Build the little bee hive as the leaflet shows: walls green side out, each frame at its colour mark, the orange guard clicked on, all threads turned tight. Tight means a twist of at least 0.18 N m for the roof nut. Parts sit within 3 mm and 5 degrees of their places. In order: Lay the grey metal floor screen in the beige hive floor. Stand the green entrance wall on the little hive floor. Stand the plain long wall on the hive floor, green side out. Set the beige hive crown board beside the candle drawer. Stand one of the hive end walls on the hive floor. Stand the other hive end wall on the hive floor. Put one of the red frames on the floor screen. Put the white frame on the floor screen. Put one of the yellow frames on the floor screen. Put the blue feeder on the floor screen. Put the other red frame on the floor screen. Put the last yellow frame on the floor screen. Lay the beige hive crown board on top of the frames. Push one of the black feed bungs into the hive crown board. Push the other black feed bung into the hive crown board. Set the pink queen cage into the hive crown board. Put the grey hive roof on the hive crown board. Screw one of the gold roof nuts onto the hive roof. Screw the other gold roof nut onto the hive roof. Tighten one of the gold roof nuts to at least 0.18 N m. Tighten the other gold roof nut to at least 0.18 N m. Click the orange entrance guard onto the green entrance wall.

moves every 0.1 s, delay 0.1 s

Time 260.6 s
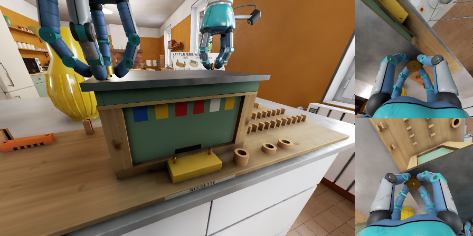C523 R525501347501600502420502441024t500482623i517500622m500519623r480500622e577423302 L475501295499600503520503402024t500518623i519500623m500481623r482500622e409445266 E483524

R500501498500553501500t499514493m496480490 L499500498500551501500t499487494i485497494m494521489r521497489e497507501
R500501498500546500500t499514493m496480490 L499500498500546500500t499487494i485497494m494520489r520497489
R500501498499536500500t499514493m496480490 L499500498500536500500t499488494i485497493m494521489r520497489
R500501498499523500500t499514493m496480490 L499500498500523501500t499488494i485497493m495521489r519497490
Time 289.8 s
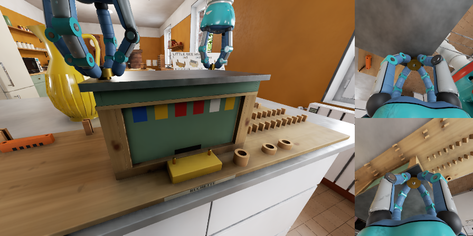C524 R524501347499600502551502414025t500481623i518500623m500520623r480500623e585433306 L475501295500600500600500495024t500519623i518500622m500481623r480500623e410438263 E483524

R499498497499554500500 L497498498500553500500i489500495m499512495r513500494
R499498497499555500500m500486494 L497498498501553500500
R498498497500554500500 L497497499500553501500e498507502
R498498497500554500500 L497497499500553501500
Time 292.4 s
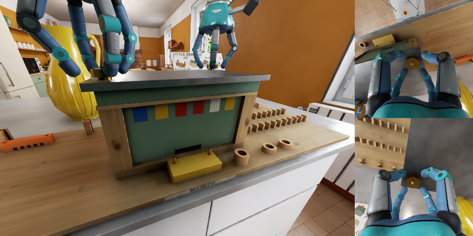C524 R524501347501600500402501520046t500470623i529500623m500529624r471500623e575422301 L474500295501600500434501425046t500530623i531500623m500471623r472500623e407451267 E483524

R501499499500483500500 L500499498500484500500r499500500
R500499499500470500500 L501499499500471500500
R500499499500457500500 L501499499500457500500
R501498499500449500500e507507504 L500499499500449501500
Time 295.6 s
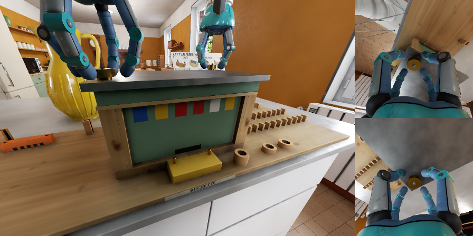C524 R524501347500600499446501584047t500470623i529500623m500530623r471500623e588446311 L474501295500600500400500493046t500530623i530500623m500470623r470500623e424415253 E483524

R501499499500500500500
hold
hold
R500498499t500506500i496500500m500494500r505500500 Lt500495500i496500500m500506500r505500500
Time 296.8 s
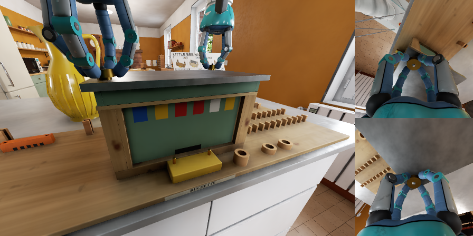C524 R524501347500600499444501583026t500481624i522500624m500521624r479500624e588446311 L474500295500600500400500491027t500520623i521500623m500480624r479500624e424415253 E483524

Ri494500499r500500499 Lt500501499i495500500r500500499
Rt500504499i497500499m500495498r504500498 Lt500496498i496500498m500508497r506500497
Rt500507498i493500497m500490497r510500497 Lt500491497i492500496m500513496r512500496
Rt500508497i491500495m500487495r513500495 Li491500495m500513495r513500495
Lr512500496
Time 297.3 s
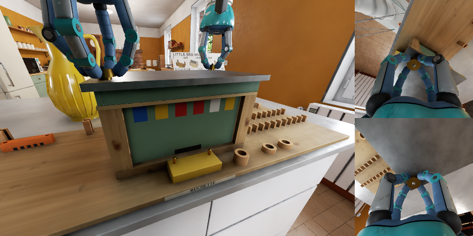C524 R524501347500600499444501583026t500482623i519500624m500520623r480500623e588446311 L474501295500600500400500491026t500519623i519500623m500480623r480500623e424415253 E483524

R500498499500505500500m500489496 L500499499500505500500
R500498499500514500500e500495498 L500499499500515500500
R500498499500526500500 L500499499500527500500m500512495
R500498499500538501500 L500498499500539500500
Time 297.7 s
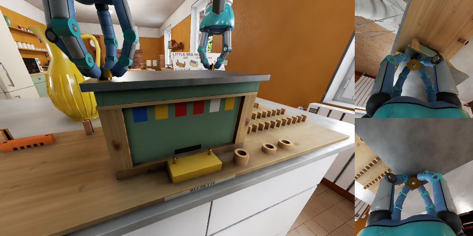C524 R524501347500600499452501588025t500482623i519500623m500520623r481500623e587445311 L474501295500600500400500501025t500518623i519500623m500480623r480500623e423416253 E483524

R500498499500544501500 L500498499500546500500
R501498499500547500500 L500499499500548499500
R501498499500547500500e500492497 L500499499500548499500
R501498498500547501500 L500498498501548500500
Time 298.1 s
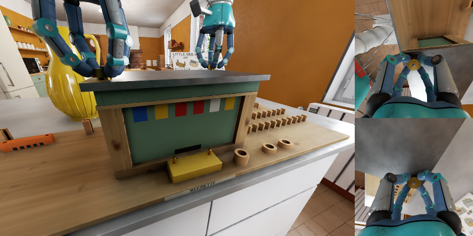C524 R524501347499600499512501599025t500482623i519500623m500520624r481500623e588444310 L474501295500600500421500561025t500518623i519500623m500480623r480500623e418422256 E483524

R501498498500547501500 L500498498501548500500
R501498498500547500500t500508496i489500495m499487494r512500495 L500498498500549500500t500492497i492500497m501513495r512500495
R500498498499546500500t500509496i488500495m499486494r513500495 L499498498500549500500i493500497m501512495e494511505
R501498498499546501500t500510495i486500494m499485493r514500494 L499498498500548500500t500491496i491500496m501513494r513500494
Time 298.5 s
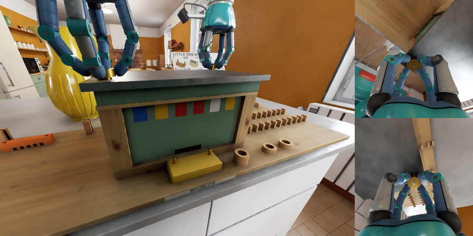C524 R524501347499600501573501568025t500482623i519500623m500520624r481500623e587441309 L475501295500600500481500598025t500519623i519500622m500480623r480500624e414427259 E483524

R501498498500542501500e498492497 L499498498500548500500t500490495i490500496m501515493r515500493
R500498498500533500500m499486494 L499499498500548500500t500489495i489500496m501516493r516500493
R500498498500520500500m499486494 L499498498500543500500m501516493
R500498498500509500500 L499498498500534501500m501515493
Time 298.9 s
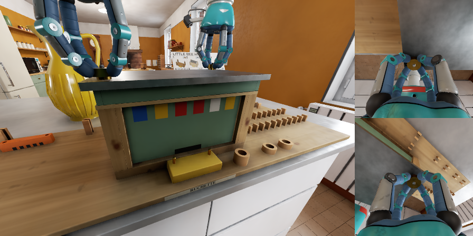C524 R524501347499600501599501515024t500482623i519500623m500519623r481500623e587438308 L475500295500600500550500587024t500519623i518500623m500481623r480500624e412432261 E483524

Rt500509497i489500495m499488495r512500495 L498498498500521501500i489500495m501515493
Rt500508497i490500496m499489496r511500496 L498498498500509500500
Rt500509496i489500495m499488495r512500495
Rt500510495i487500494m499486494r514500494
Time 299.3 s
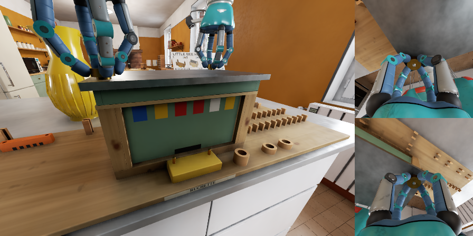C524 R524501347499600501600501507024t500482624i519500623m500519623r481500623e586438308 L475500295500600500577500564024t500519623i518500623m500481623r480500624e411435262 E483524

Rm499485493r514500493
R500498498500505500500m499486493 L498498498500505501500
R500498498500515500500m499486493 L499498499500515501500i490500495m501515493r516500492
R500498498500529500500m499486494 L499498499500529500500m501515493e499504502
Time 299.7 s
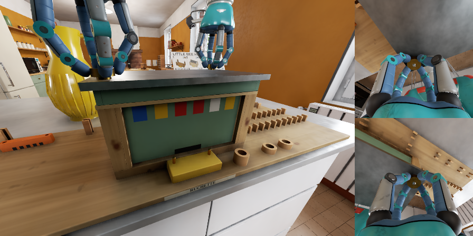C524 R524501347499600501600501501024t500482623i519500623m500519623r481500623e586437308 L475500295500600500581500559024t500519623i518500623m500481623r480500624e410435262 E483524

R500498498500541500500 L499498500500541500500m501515493
R499498498500548500500 L499498500500548500500i490500496m501515493
R499498498499551500500 L499498500500551500500m502515493
R499498498499551501500e494491497 L499498501501552500500m502515493
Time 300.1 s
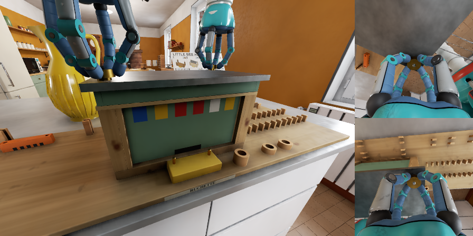C524 R524501347500600502582501442024t500482623i519500623m500519623r481500623e585436308 L475501295500600500600500501024t500519623i518500623m500481623r481500623e410439264 E483524

R499498498500551501500 L500498501501551500500m502515493
R498498499500551500500 L500498501500551500500m502515493e500507503
R498498499499551500500 L501498501500551500500m502515493
R498498499500545501500 L501498501500545500500t500488494m502515493
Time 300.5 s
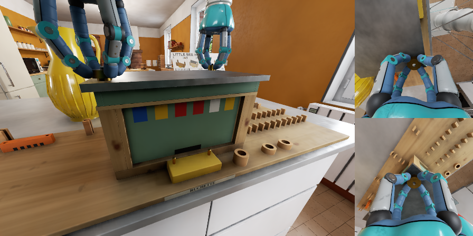C523 R524502347501600501519501402024t500482623i519500623m500519623r481500623e583432307 L475501295500600500572500431024t500519623i518500623m500481623r480500623e409444265 E483524

R498498499500535501500 L501498501500536500500m502515493
R498498499500523500500 L501498501501523499500m502515493
R498498499500510500500 L501498501501510499500i491501496m502515493
Ri486499494r514499494 Li491501496m502515493
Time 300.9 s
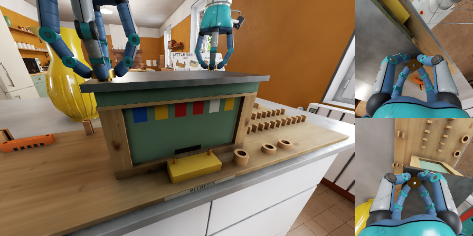C523 R524502348502600501474501403024t500482623i519500623m500519623r481500623e581430306 L475501295501600500535500406024t500519623i518500623m500481623r481500623e408447266 E483524

Li491501496m502515493r516501493
Li491501496m502515493
Rt500517491i477499487m500477487r523499487 Lt500482490i481501490m502524486r525501486
Rt500526484i466499476m500466476r534499476 Lt500473483i469501480m502535475r536501474
R498498499500505501500t500528481i463499471m500463472r537499471 L501498501500505500500t500471479i466501475m502538470r538501469
R498498499500514501500i463499471m500463472r537499471 L501498501500514500500i467501476m502538471
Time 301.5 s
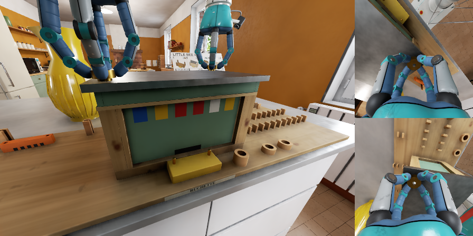C523 R524502348502600501473501404023t500483623i518500623m500519623r482500623e581430306 L475501295500600500533500406023t500518623i518500623m500482623r481500623e408447266 E483524

R498498500500526500500i463499471r536499471 L501497501501526500500i467501476m502537471r538501470
R498498500500538500500i463499471r536499471e492492496 L502497501501537499500i467501476m502537471r538501470
R499498500500544501500i463499472r536499472 L502497500500544499500i467501476m502537470r538501470
R499498500500547501500 L502497500500547499500i467501476m502537470r538501470e502504502
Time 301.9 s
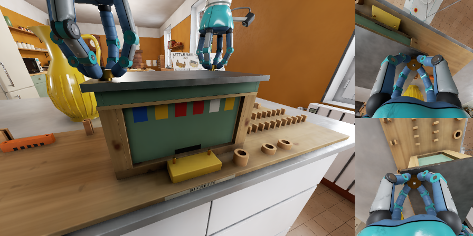C523 R524501348502600500434501425022t500483623i518500623m500519623r482500623e580428305 L475501295500600500490500401022t500517623i517500622m500482623r482500623e408449267 E483524

R499498500500542501500 L502497500500542500500i467501476m502538470r538501470
R499498500500533501500 L502497500501533500500i467501476m502537470r538501470
R499498500500522501500 L502497500500522499500i467501476m502538470r537501470
Li467501476m502537470r537501470
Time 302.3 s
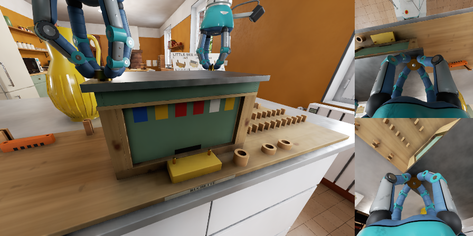C523 R525502348501600499405501469023t500483623i518500623m500519623r482500623e578425304 L475501295500600500440500420022t500517623i518500622m500482623r482500623e408451267 E483524

Li467501476m502537470r537501470
R499498500500502500500 L503497500501502500500i467501476m502538470
Li467501476m502537470r537501470
Li467501477m502537471r537501471
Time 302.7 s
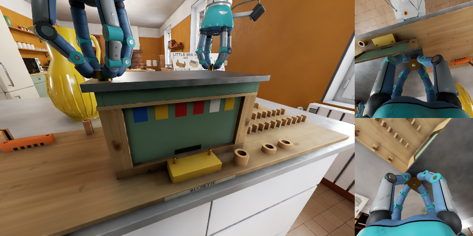C523 R525502348501600499404501473023t500483623i518500623m500519623r482500623e577425303 L475501295500600500436500423022t500518623i518500622m500482623r482500623e408452268 E483524

Rt500515492i479499488m500479489r521499489 Lt500484491i481501490m502522488r522501488
Rt500499500i499500500m500499500r501500500 Lt500500501i499500500m500501500r501500500
Rt500498500i501500500m500501500r499500500 Lt500501500i501500500m500499500r499500500
R499498500t500498500i502500500m500502500r498500500 L502498499t500502500i502500500m500497500r498500500
Rt500498499i502500499m500503499r497500499 L502499499500500500500t500502498i503500499m500496499r498500499
Rt500493499i506500499m500508499r492500499 Lt500507499i508500500m500491500r493500499
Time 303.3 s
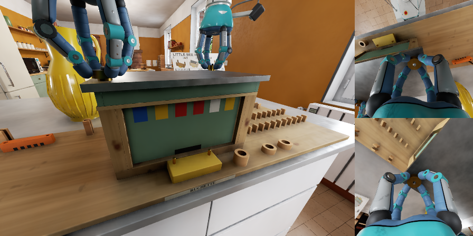C523 R524501348501600499403501474028t500480623i521500624m500521623r481500623e577425303 L476501295500600500436500423027t500521624i520500623m500480623r479500624e408452268 E483524

Rt500487500i512500499m500511500r488500500 L501498499t500512499i511500500m500489500r488500499
Rt500490501 L500498499t500510500
Ri506500500 Lt500505500i506500500r494500500
Rt500499500m500502500
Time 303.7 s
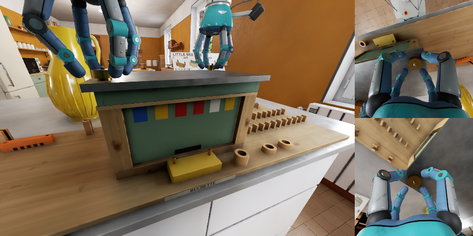C524 R524501348501600499403501475047t500469623i530500623m500530623r471500623e577425303 L476501295500600500436500423047t500531622i528500623m500471623r470500623e409451268 E483524

R501492499 L500493499
R501481499 L500482499i501500500
R504476498 L497477498500499500500
R511482496500499500500 L491482498500497500500
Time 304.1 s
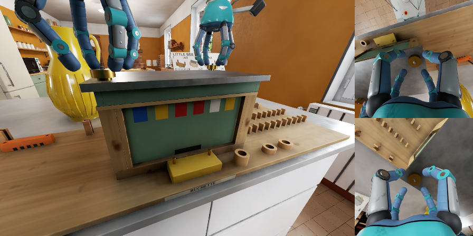C524 R524498348501600499403501475050t500468623i532500623m500531623r468500623e577424302 L476497295500600500436500423050t500532623i531500623m500469623r468500623e409450267 E483524

R525488494500498500500 L479487498500493500500
R541489491501497500500 L463490498500487500500
R552489488500497500500 L451490497500483500500
R558488486500496500500e554505479 L445489496500482500500
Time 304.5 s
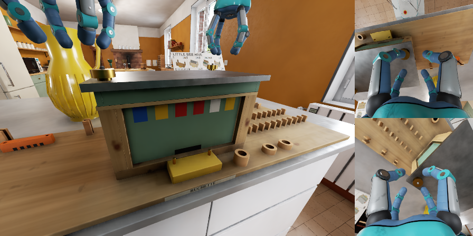C524 R535492346501600500404501472050t500468623i532500623m500531623r468500623e587421298 L466492294501600500445500417050t500532623i532500623m500469623r468500623e401447263 E483524

R557488486500496500500 L445489497500482500500
R552489488500497500500 L452490498500483500500e470495472
R539492491500498500500 L464493498500488501500
R523495495500498500500 L479495499500493501500
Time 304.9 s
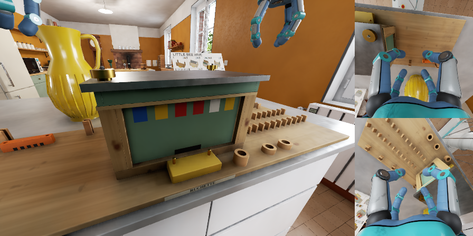C523 R559487341500600500406500467050t500468623i532500623m500531623r468500623e609424289 L443487294501600500469501405050t500532623i532500623m500469623r468500623e385446251 E483524

R510497498 L491497500500497500500
L497499500500499500500
hold
hold
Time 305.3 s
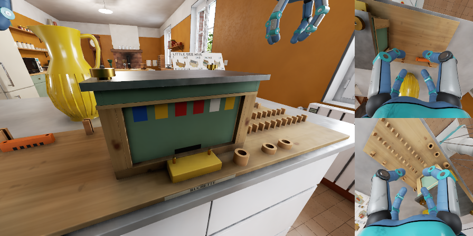C524 R565486340500600500406500465050t500468623i532500623m500531623r468500623e614425286 L437486293501600500475501403050t500532623i532500623m500469623r468500623e382445247 E483524

hold
Lt500521501i493500502m500485501
Lt500524500i490500500m500483501
Lt500522500i485500495m500483501
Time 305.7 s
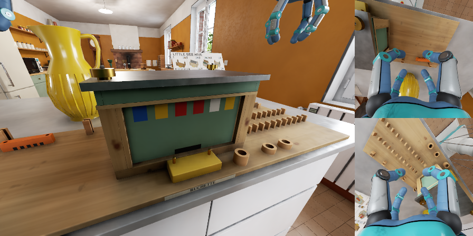C524 R565486340500600500406500465050t500468623i532500623m500531623r468500623e614425286 L437486293500600500475500403056t500536623i531500623m500467623r468500623e382445247 E483524

Lt500514499i484500494m500483499
Lt500508500i485500494m500485499
Li486500493
Li486500491
